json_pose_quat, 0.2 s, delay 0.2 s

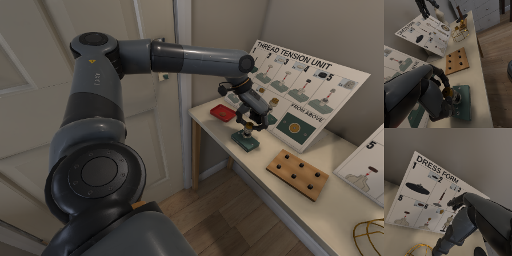R 591 -162 228, 0 0 -100, 88 -48 0, 96, tips 17 -13 122, 29 106 123, 6 107 125, -18 107 121. L 549 257 79, -2 1 -100, -40 92 2, 10, tips 18 -27 107, 25 -63 109, 6 -45 64, -13 -42 57. Camera 104 63 472, 49 55 -67, 75 -66 0
{"right": {"position": [0.591, -0.162, 0.228], "rotation": [0.001, -0.861, -0.509, -0.002], "gripper": 0.096, "thumb": [0.017, -0.013, 0.122], "index": [0.029, 0.106, 0.123], "middle": [0.006, 0.107, 0.125], "ring": [-0.018, 0.107, 0.121]}, "left": {"position": [0.549, 0.257, 0.079], "rotation": [0.008, 0.205, -0.979, -0.007], "gripper": 0.010, "thumb": [0.018, -0.027, 0.107], "index": [0.025, -0.063, 0.109], "middle": [0.006, -0.045, 0.064], "ring": [-0.013, -0.042, 0.057]}}

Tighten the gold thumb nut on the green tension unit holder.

{"right": {"position": [0.592, -0.162, 0.227]}, "left": {"position": [0.550, 0.255, 0.079], "rotation": [0.010, -0.157, -0.988, -0.001], "gripper": 0.009, "thumb": [0.018, -0.026, 0.107], "index": [0.025, -0.064, 0.108], "ring": [-0.014, -0.041, 0.057]}}
